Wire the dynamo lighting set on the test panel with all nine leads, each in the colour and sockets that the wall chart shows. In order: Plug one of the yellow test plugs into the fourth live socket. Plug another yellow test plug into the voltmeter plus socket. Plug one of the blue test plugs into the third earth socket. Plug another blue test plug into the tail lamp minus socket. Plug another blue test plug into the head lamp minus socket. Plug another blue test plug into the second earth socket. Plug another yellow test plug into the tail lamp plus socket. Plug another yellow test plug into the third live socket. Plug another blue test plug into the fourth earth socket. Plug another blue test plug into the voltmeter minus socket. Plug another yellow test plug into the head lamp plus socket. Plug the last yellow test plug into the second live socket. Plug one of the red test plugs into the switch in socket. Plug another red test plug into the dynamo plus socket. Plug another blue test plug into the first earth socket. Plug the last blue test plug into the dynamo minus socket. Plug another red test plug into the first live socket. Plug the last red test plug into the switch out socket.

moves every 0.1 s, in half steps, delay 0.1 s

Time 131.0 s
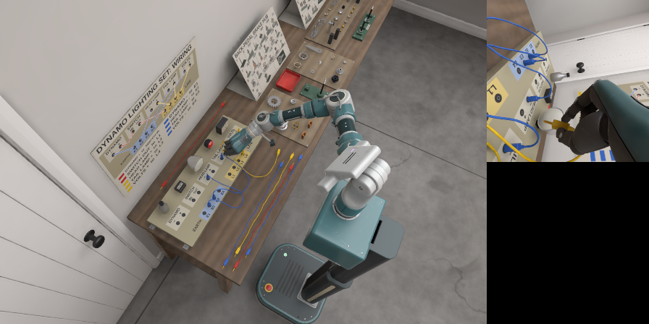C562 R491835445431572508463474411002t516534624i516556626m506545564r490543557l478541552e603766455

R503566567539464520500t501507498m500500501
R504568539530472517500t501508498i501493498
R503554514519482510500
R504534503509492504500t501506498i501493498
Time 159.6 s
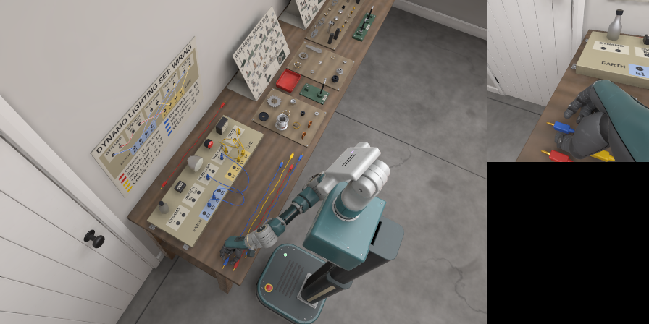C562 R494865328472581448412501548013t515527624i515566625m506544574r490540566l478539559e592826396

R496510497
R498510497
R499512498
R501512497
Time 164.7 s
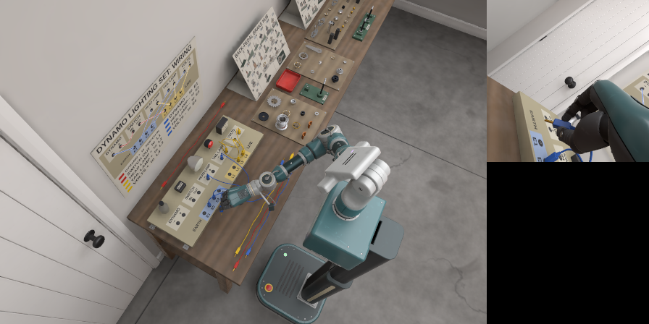C562 R488842380432573492441440446001t516536624i516558625m507545563r490543556l478542551e601798439

R490502585560474512500m500499502
R491514578560474510500i501495498
R491526569559474508500
R493538550554476506500
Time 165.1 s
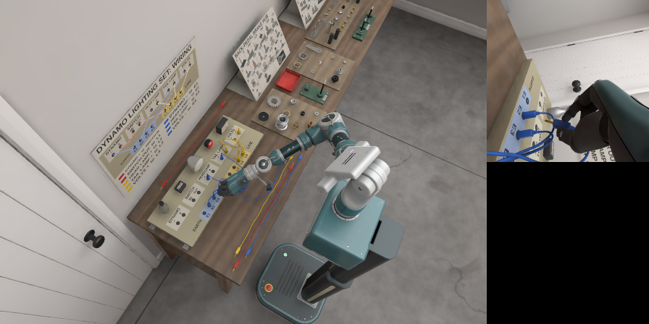C562 R486842398425566509459466416001t515535624i516559626m507544564r490543557l478542552e600788446

R497548527543478503500r500499501
R499540507526486501500
R502528499512494500500l500499501
R503512496504498500500t501505498
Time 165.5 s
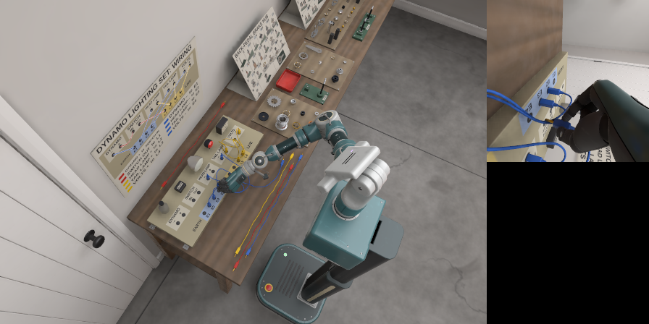C562 R484850406421559517474493404001t515535624i516559625m507544565r490542558l478542552e597788446

hold
hold
hold
hold
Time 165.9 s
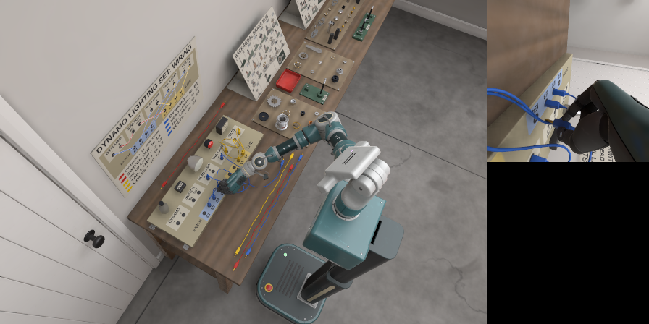C562 R485852406421558517475494403001t516535624i516559625m507544565r490542558l478541553e597789446

R501500497
R500494496
R500482496
R500466496
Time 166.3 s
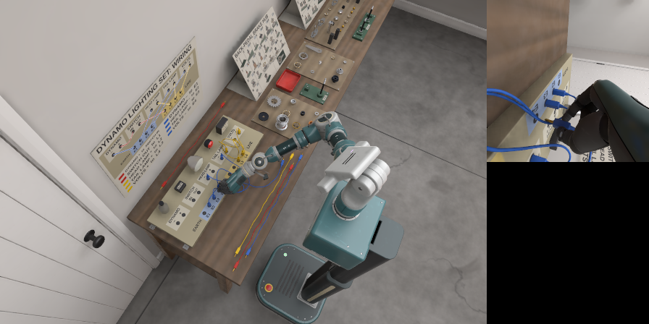C562 R484851406421558518474494403001t516535624i516559625m507544565r490542558l478541553e597789446

R500452496
R501446497
R502450499
R503462501
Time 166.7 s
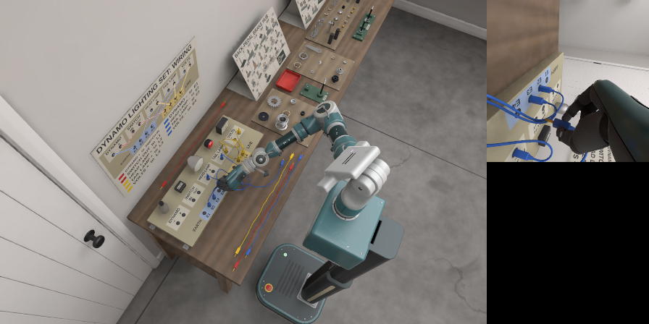C562 R484842406421558518474494404001t516535624i516559625m507544565r490542558l478541553e594778451

R503472501
R502484499
R503492496
hold
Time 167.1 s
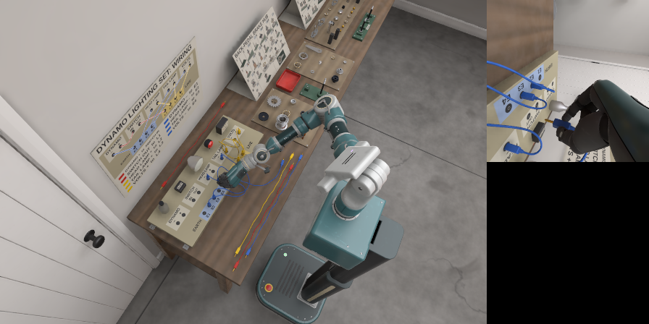C562 R485838407421559518474494404001t516535624i516559625m507544565r490542558l478541553e593772454

hold
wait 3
R499496494
hold
R501496493t499505499
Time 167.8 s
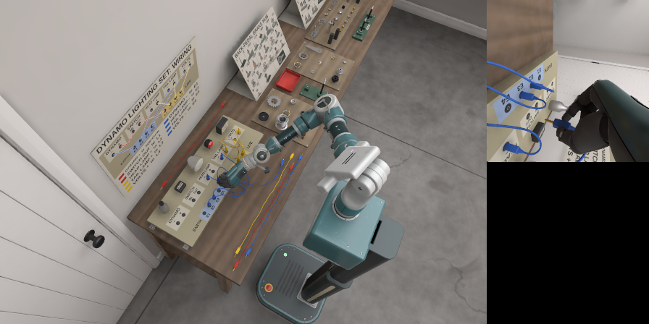C562 R485837407421559517474494404001t516535624i516559625m507544565r490542558l478541553e593771454

hold
hold
hold
R494504501
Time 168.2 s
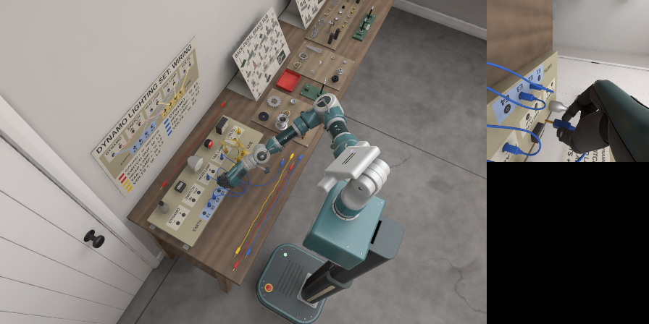C562 R485837407421559517474494403001t515535624i516558625m507544565r490542558l478541553e593771454

R490514506
R492530507e523566476
R496540505
R501548497
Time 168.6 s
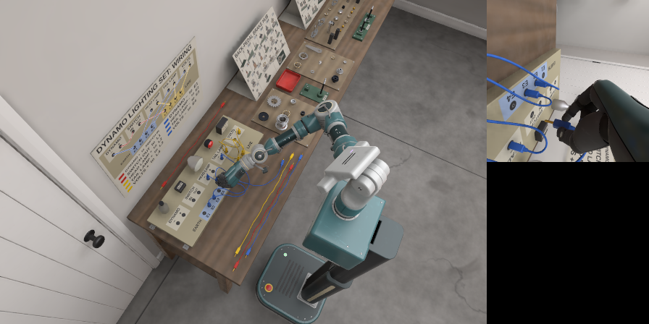C562 R483842409421559517475494403001t515535624i516558625m507544565r490542558l478541553e595777451

R503544489
R506536483
R507524480
R505512484
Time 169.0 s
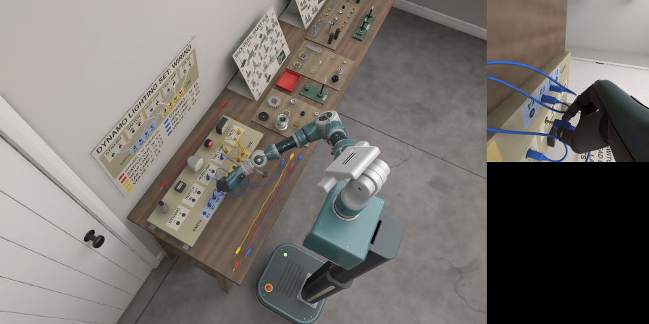C562 R484850407421559517474494403001t515535624i516558625m507544565r490542558l478541553e597788446

hold
hold
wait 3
R499498498
hold
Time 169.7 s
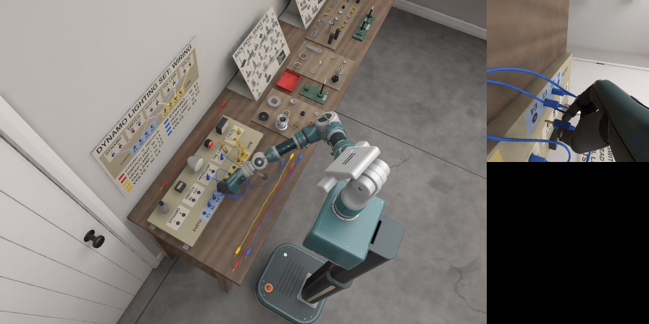C562 R484851406421559518474494403001t515535624i516558625m507544565r490542558l478541553e597789446

R501498497
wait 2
R503504496501500502500
R502510495502500503500
R503514494
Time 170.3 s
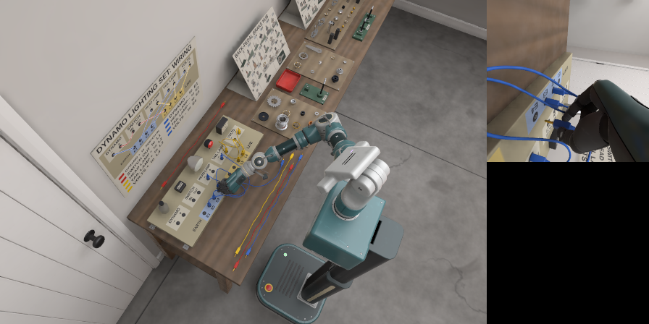C562 R484852406420558518474494403001t515535624i516558625m507544565r490542558l478541553e597789445

R503512494502500503500
R503512496
R502512495
R500508496
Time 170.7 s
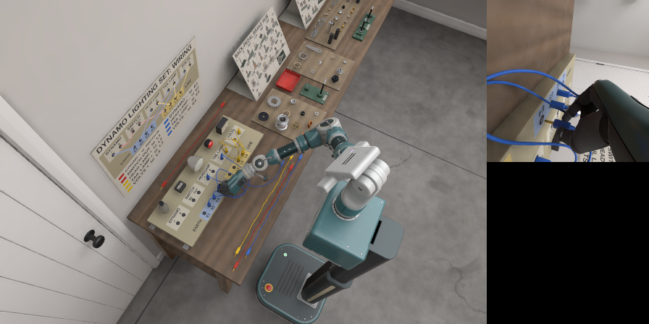C562 R484855406419556518475495403001t515535624i516558625m507544565r490542558l478541553e599794442

R501508497
R501506497
R501504497
R501502497
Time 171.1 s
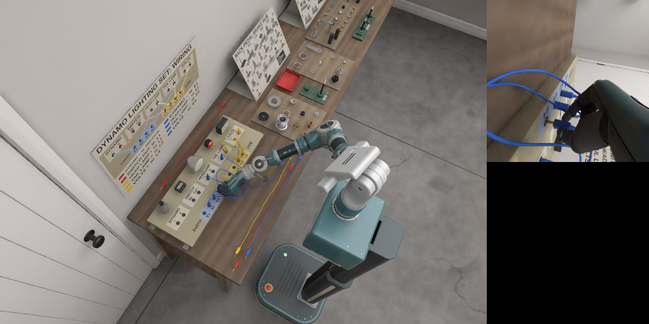C562 R484857406419556518475495403001t515535624i516558625m507544565r490542558l478541553e600796441

R501500497
hold
hold
R500500500t501510497i501491497l501500500
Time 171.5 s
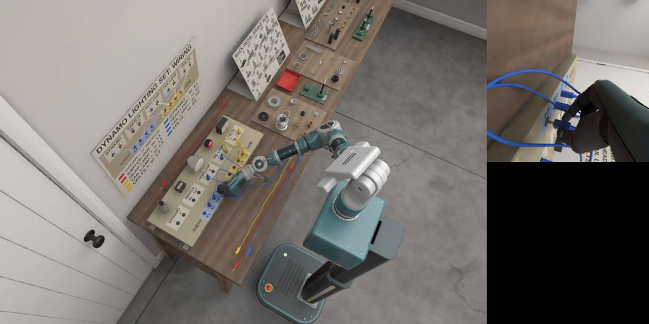C562 R484857406419556518475495403001t515535624i516558625m507544565r490542558l478541553e600796441

R501502502t502515495i502486495r500501499
R503508501t502515495i503485495m500501499l500501499
R502512499t502517494i503483494r500501498
R503518501t503520492i504480492m500501498l500501499
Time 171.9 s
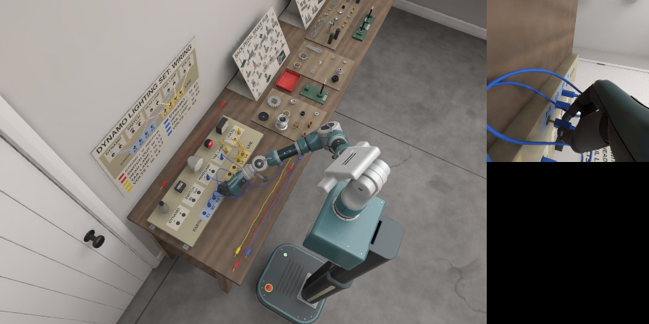C562 R484857406419556518475495403000t515537624i516558625m507545564r490543557l478541552e600797440

R502522503t503523490i504476489
R500522504t504526489i503473487
R501522506t506528487i502470484
R499522507t507531485i505467482
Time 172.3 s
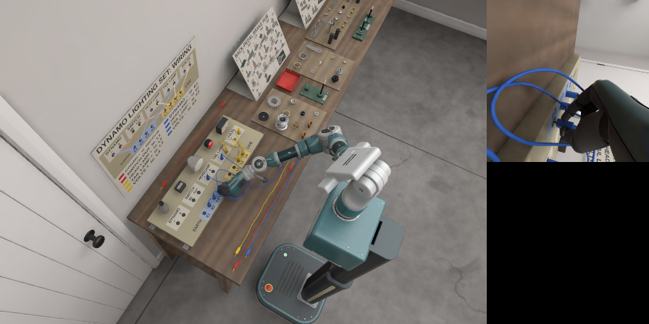C562 R484860407419556517475494403000t511538623i517559625m507545563r490543556l478542551e601800438

R500524509501502497500
R502522508l500500499
R505520509t510531485
R505520509
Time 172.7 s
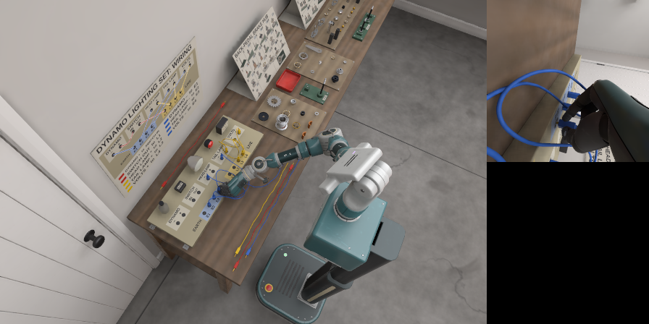C562 R485861407419555517475493403000t508539623i516559625m507545563r490543556l478542551e601802436

hold
hold
R501508502t510527487i506468484m500499501l500500501
R499500498t508513495i503481493m500498503r500498504l501499503
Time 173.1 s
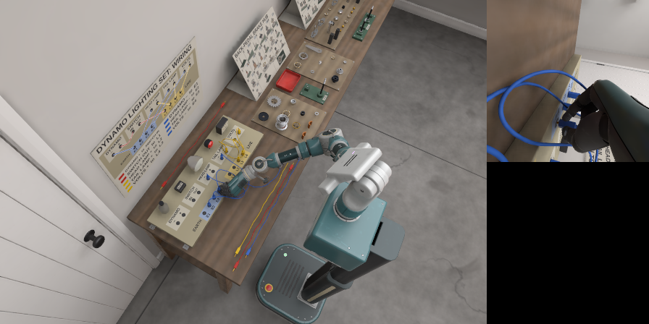C562 R485861407419555517475493403000t508540623i516560625m507545563r490543556l478542551e602802436

R499498498t507497501i501498499m499500506r500497508l501498507
R501498497t506491502i500504500m499499507r500499505l500498504
R501486497t505491501r500500503
R498472497t502493501i499503500m500500502r500500502l500500502
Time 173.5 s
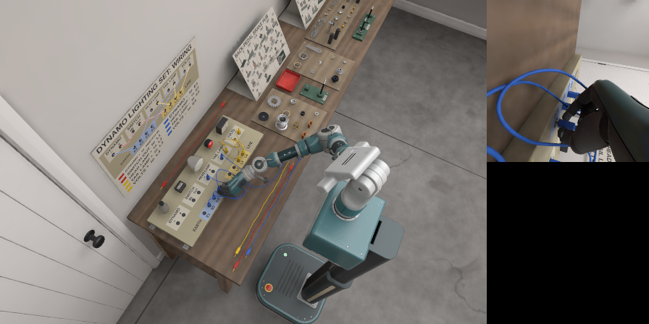C562 R485861407420557518474494404004t515534624i516562625m506544569r490541562l478540556e601800438

R493464495t500498500m500500502r500499503
R491470491m500500502r500500502
R493482492m500500502r500500502l501500502
Rm500500502
